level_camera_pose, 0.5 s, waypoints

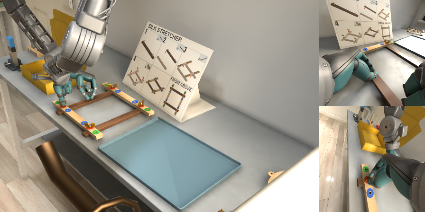R -381 749 1304, 0 100 0, -11 0 99, 0, tips 13 35 124, 16 57 124, 6 44 68, -10 41 60. L -289 775 1385, 22 78 -59, -94 0 -35, 0, tips 20 -37 123, 17 -53 122, 7 -44 73, -10 -41 65. Base. Camera 1599, 0 51 86, 100 0 0
R405687576500600500489500599000t500500500i500500500m500500500r500500500 L428694596522578441406500465000t500500500i500500500m500500500r500500500 B500500500

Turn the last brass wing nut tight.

R404687576500600500538500592003t502498501i499503500m500500503r500499503 L427696596521578442406499465006t495505502i498492503m500500499r500500499
